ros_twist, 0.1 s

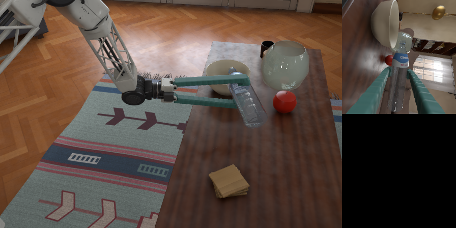R 799 872 142, 96 27 -9, 8 6 100, 79. Camera 807 -76 878, -22 71 -67, 97 25 -5

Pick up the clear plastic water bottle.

twist: {linear: {x: 0.003, y: 0.008, z: 0.019}, angular: {x: -0.09, y: -0.04, z: 0.05}}
gripper: {position: 0.070}
